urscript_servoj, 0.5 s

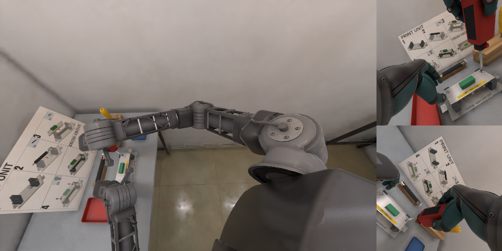R joints 46 24 -49 103 22 -84 10, 596 -87 1056, 20 -32 -93, 83 56 -1, 36, tips 15 19 124, 21 71 125, 4 70 124, -13 69 121. L joints 19 12 -49 106 -16 -87 74, 515 31 933, 18 -12 -98, -91 -39 -12, 30, tips 15 -24 124, 21 -69 126, 4 -70 125, -12 -70 122. Torso joints 445. Camera 189 -59 1592, 21 -43 -88, -90 -44 0
servoj([0.8044, 0.4126, -0.8591, 1.7973, 0.3832, -1.4663, 0.1717]) # right
rq_move(159) # right
set_thumb([0.015, 0.019, 0.124]) # right
set_index([0.021, 0.071, 0.125]) # right
set_middle([0.004, 0.070, 0.124]) # right
set_ring([-0.013, 0.069, 0.121]) # right
servoj([0.3403, 0.2136, -0.8475, 1.8483, -0.2781, -1.5187, 1.2865]) # left
rq_move(175) # left
set_thumb([0.015, -0.024, 0.124]) # left
set_index([0.021, -0.069, 0.126]) # left
set_middle([0.004, -0.070, 0.125]) # left
set_ring([-0.012, -0.070, 0.122]) # left
set_torso([0.445])

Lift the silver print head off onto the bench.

servoj([0.8244, 0.4088, -0.8457, 1.8102, 0.4035, -1.5014, 0.1666]) # right
rq_move(199) # right
set_thumb([0.020, 0.050, 0.115]) # right
set_index([0.020, 0.056, 0.121]) # right
set_middle([0.004, 0.061, 0.122]) # right
set_ring([-0.012, 0.064, 0.121]) # right
set_index([0.021, -0.069, 0.125]) # left
set_middle([0.004, -0.069, 0.126]) # left
set_ring([-0.012, -0.071, 0.122]) # left
